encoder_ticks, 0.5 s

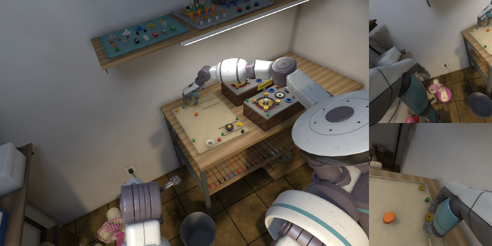R joints 134 33 -110 59 113 -43 -14, 1018 -220 26, 0 0 -100, 84 55 0, 18, tips 21 31 153, 23 85 155, 9 54 93. L joints 39 82 40 129 88 -99 33, 513 456 293, 0 0 -100, -100 0 0, 119, tips 21 14 152, 30 -130 154, 6 -130 154. Torso joints 270. Base. Camera 130 503 944, 59 -42 -69, -69 -71 -16
3572,2422,796,2715,3330,1553,1886,18,21,31,153,23,85,155,9,54,93,2495,2976,2507,3513,3050,923,2429,119,21,14,152,30,-130,154,6,-130,154,270,0,0,2048

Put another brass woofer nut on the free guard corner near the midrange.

3571,2422,797,2714,3330,1554,1886,9,21,37,153,24,79,155,9,54,93,2495,2976,2507,3513,3050,923,2429,119,21,14,152,30,-130,154,6,-130,154,270,0,0,2048
